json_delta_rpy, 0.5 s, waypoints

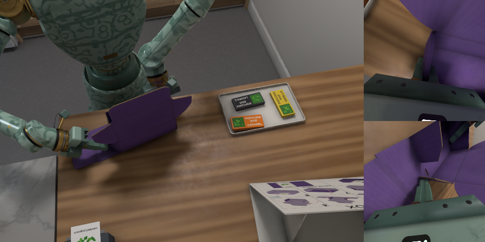R 567 -137 31, 17 75 -64, 15 62 77, 0. L 536 108 27, 53 3 -85, 3 -100 -1, 9. Base. Camera 1046 -54 876, -47 19 -86, 40 92 -2

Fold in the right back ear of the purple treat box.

{"right": {"position": {"x": -13.7, "y": 51.9, "z": 5.5}, "rotation": {"roll": -9.0, "pitch": 2.3, "yaw": -12.3}}, "left": {"position": {"x": 0.7, "y": 0.6, "z": -2.5}, "rotation": {"roll": 0.3, "pitch": -0.5, "yaw": 0.6}, "grip": 0.00}, "base": {"forward": 0.0, "left": 0.1, "turn_left": 0.0}}
